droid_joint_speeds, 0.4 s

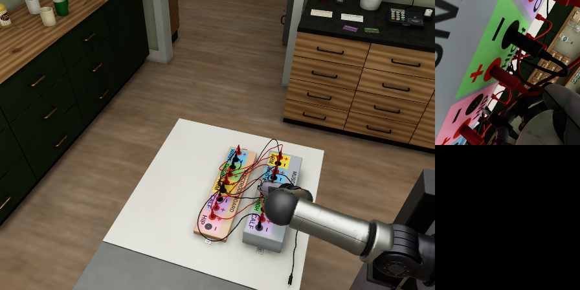R joints -1 98 44 111 -3 64 -26, -276 -521 112, -87 -23 -44, 31 -94 -12, 0, tips 15 30 90, 15 47 92, 5 38 53, -8 36 47. Torso joints 821. Base. Camera 646 -417 1185, -68 -22 -69, -32 95 1

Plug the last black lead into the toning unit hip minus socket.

[0.00, 0.00, 0.00, 0.00, 0.00, 0.00, 0.00, 1.00, 0.000, 0.000, 0.000, 0.000, 0.000, 0.000, 0.000, 0.000, 0.000, 0.000, 0.000, 0.000, 0.000, 0.000, 0.000, 0.000]
